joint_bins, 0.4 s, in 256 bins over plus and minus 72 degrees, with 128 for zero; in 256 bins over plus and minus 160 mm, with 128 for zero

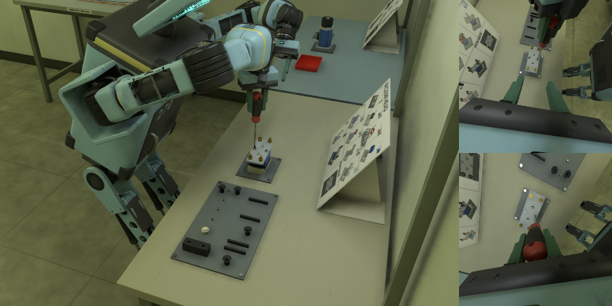R joints 141 7 -99 102 117 -79 143, 375 42 228, -1 1 -100, -80 -60 0, 33. L joints 116 72 -76 123 126 -71 -39, 388 205 263, 0 -66 -75, -100 0 0, 46. Torso joints 439. Base. Camera 694 -1068 856, -28 77 -57, 94 35 1

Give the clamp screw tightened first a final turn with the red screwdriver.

128 128 130 127 129 125 123 1 128 128 128 128 128 128 128 108 128 128 128 128
